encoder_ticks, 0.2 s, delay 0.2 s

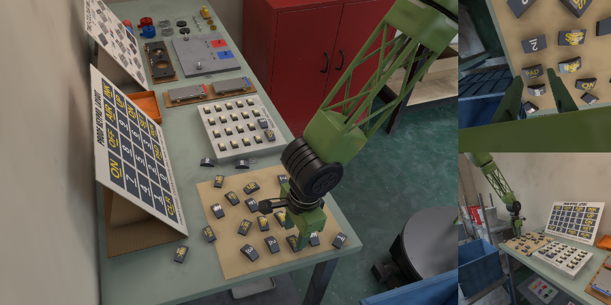R joints -16 49 101 0 29 0, 847 231 882, 0 0 -100, 28 -96 0, 46. Torso joints 708. Base. Camera 1039 676 1613, -6 -71 -70, -100 9 0
1861,2611,3199,2043,2382,2053,46,708,0,0,2048

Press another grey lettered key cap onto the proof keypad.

1859,2612,3200,2049,2378,2048,46,708,0,0,2048
